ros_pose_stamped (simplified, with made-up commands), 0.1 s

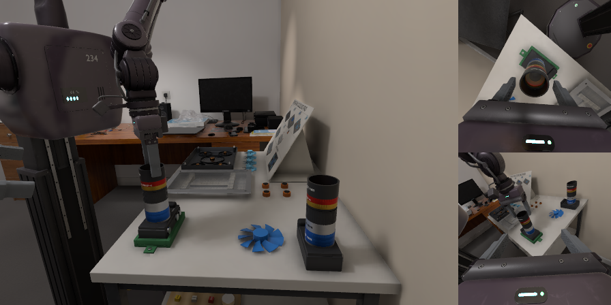R 372 -292 1055, 27 89 -35, 90 -37 -22, 110. L 382 -40 979, 5 -2 -100, -80 60 -5, 78. Base. Camera 807 -462 1166, -45 85 -27, 89 45 -4
right_pose: {position: {x: 0.3723, y: -0.2917, z: 1.0550}, orientation: {x: -0.715, y: -0.407, z: -0.414, w: 0.390}}
right_gripper: {position: 0.1100}
left_pose: {position: {x: 0.3822, y: -0.0404, z: 0.9788}, orientation: {x: -0.447, y: 0.894, z: -0.020, w: 0.017}}
left_gripper: {position: 0.0779}
base: {forward: 0.0000, left: 0.0000, turn_left: 0.000}

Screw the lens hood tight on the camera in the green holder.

right_pose: {position: {x: 0.3720, y: -0.2916, z: 1.0552}, orientation: {x: -0.715, y: -0.407, z: -0.415, w: 0.389}}
left_pose: {position: {x: 0.3816, y: -0.0337, z: 0.9941}, orientation: {x: -0.469, y: 0.879, z: -0.070, w: 0.047}}
base: {forward: 0.0000, left: -0.0001, turn_left: 0.000}
